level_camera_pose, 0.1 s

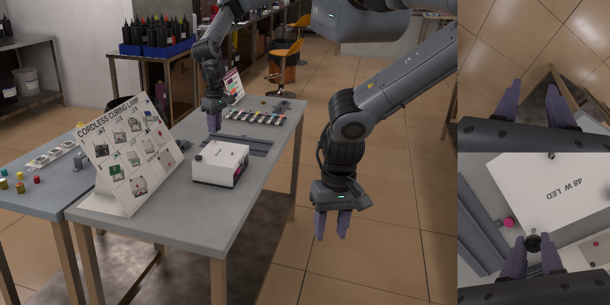R -51 549 1326, 0 100 0, -58 0 -82, 24. L 223 527 680, 0 100 0, -99 0 -12, 40. Base. Camera 693, 0 44 90, 100 0 0
R487637582500600500442500418024 L556632420500600500401500488040 B500500500

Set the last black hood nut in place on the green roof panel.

R487639582500600500442500418017
